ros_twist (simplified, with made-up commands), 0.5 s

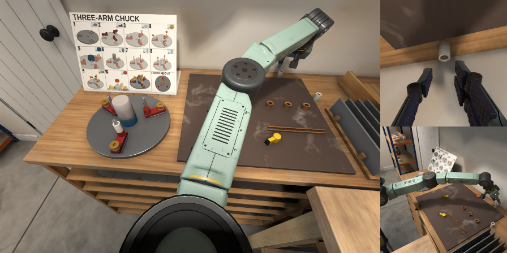R 903 -483 941, 53 -24 -82, 40 92 0, 36. Camera 232 -4 1337, 63 -4 -78, -6 -100 0

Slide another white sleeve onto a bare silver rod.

twist: {linear: {x: 0.011, y: -0.002, z: -0.076}, angular: {x: 0.00, y: 0.00, z: 0.00}}
gripper: {position: 0.036}
